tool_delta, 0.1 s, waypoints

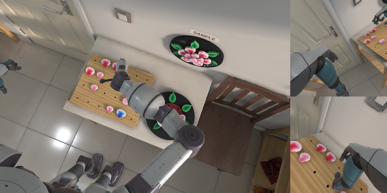R -135 1343 460, -3 100 0, 11 0 99, 29, tips 24 24 133, 25 93 135, 9 54 93. L -701 1176 370, 0 100 1, -36 1 -93, 119, tips 22 14 152, 30 -130 154, 6 -130 154. Base. Camera 1412, 0 97 23, 100 0 0

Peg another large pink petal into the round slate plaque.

R554534502498498530501m500500500 L500500500499501500500 B500500500
